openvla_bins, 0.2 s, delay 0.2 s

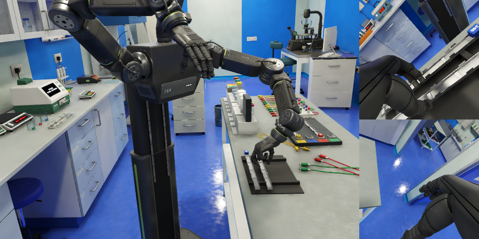R 41 -120 761, 6 95 32, 67 20 -72, 81, tips 13 -10 103, 18 89 104, 3 90 105, -11 90 102, -24 88 86. L 330 170 1197, 6 94 32, 100 -4 -9, 29, tips 12 -19 104, 20 -60 105, 5 -60 105, -8 -34 56, -18 -33 50. Base. Camera 614, -6 -95 -32

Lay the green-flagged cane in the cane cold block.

128 128 128 128 128 128 255 128 128 128 128 128 128 128 128 128 128 128 128 128 128 128 128 133 130 128 128 128 90 128 128 128 128 128 128 128 128 128 128 128 128 128 128 128 128 128 128
